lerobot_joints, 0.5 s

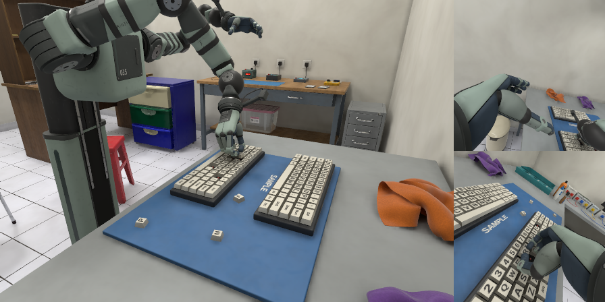R joints 118 -14 35 89 73 -24 105, 502 -146 42, 32 -8 -94, -24 -97 0, 5, tips 15 25 91, 15 49 92, 6 37 60, -8 34 53. L joints 150 92 64 130 43 -9 -2, 446 223 343, 22 -88 -42, -98 -20 -9, 81, tips 13 10 103, 18 -89 104, 3 -89 105, -11 -90 102. Torso joints 686. Base. Camera 620 -776 311, -21 90 -37, 97 23 0
{"right_j1.pos": 117.9, "right_j2.pos": -14.4, "right_j3.pos": 34.7, "right_j4.pos": 88.6, "right_j5.pos": 73.2, "right_j6.pos": -24.1, "right_j7.pos": 104.8, "right_grip.pos": 6, "right_thumb_x.pos": 14.6, "right_thumb_y.pos": 25.3, "right_thumb_z.pos": 90.7, "right_index_x.pos": 15.2, "right_index_y.pos": 48.5, "right_index_z.pos": 91.9, "right_middle_x.pos": 5.6, "right_middle_y.pos": 36.7, "right_middle_z.pos": 60.4, "right_ring_x.pos": -8.4, "right_ring_y.pos": 33.8, "right_ring_z.pos": 53.4, "left_j1.pos": 149.9, "left_j2.pos": 92.0, "left_j3.pos": 64.2, "left_j4.pos": 129.7, "left_j5.pos": 42.5, "left_j6.pos": -9.0, "left_j7.pos": -2.4, "left_grip.pos": 100, "left_thumb_x.pos": 12.6, "left_thumb_y.pos": 10.3, "left_thumb_z.pos": 103.3, "left_index_x.pos": 17.8, "left_index_y.pos": -89.0, "left_index_z.pos": 104.3, "left_middle_x.pos": 3.4, "left_middle_y.pos": -89.5, "left_middle_z.pos": 105.3, "left_ring_x.pos": -10.6, "left_ring_y.pos": -90.1, "left_ring_z.pos": 102.1, "t1.pos": 686.0, "forward.pos": 0.0, "left.pos": 0.0, "turn_left.pos": 0.0}

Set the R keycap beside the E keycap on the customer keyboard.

{"right_j1.pos": 116.9, "right_j2.pos": -14.6, "right_j3.pos": 34.2, "right_j4.pos": 87.9, "right_j5.pos": 72.9, "right_j6.pos": -23.7, "right_j7.pos": 105.0, "right_grip.pos": 3, "right_thumb_x.pos": 14.6, "right_thumb_y.pos": 26.4, "right_thumb_z.pos": 90.1, "right_index_x.pos": 15.4, "right_index_y.pos": 46.7, "right_index_z.pos": 91.0, "right_middle_x.pos": 5.5, "right_middle_y.pos": 36.6, "right_middle_z.pos": 60.9, "right_ring_x.pos": -8.4, "right_ring_y.pos": 33.8, "right_ring_z.pos": 53.3, "left_j1.pos": 149.9, "left_j2.pos": 91.9, "left_j3.pos": 64.2, "left_j4.pos": 129.7, "left_j5.pos": 42.5, "left_j6.pos": -9.0, "left_j7.pos": -2.4, "left_grip.pos": 100, "left_thumb_x.pos": 12.6, "left_thumb_y.pos": 10.3, "left_thumb_z.pos": 103.3, "left_index_x.pos": 17.8, "left_index_y.pos": -89.0, "left_index_z.pos": 104.3, "left_middle_x.pos": 3.4, "left_middle_y.pos": -89.5, "left_middle_z.pos": 105.3, "left_ring_x.pos": -10.6, "left_ring_y.pos": -90.1, "left_ring_z.pos": 102.1, "t1.pos": 686.0, "forward.pos": 0.0, "left.pos": 0.0, "turn_left.pos": 0.0}
